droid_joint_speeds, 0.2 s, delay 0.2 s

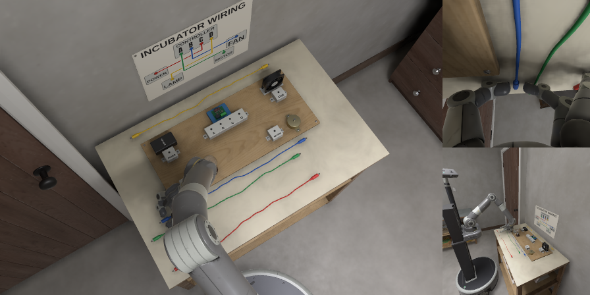R joints -9 46 -27 108 43 77 105, 559 48 7, -2 61 -79, -99 11 11, 23, tips 0 -23 155, 30 125 157, 0 23 160, -30 125 157. Torso joints 702. Base. Camera 225 46 1453, 28 -20 -94, -60 -80 0

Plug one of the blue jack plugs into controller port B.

[0.01, -0.05, -0.02, 0.01, -0.07, 0.04, 0.01, 0.80, 0.000, -0.006, 0.007, 0.000, 0.000, 0.000, 0.000, 0.000, 0.000, 0.000, 0.000, 0.000, 0.000, 0.000, 0.000, 0.00]
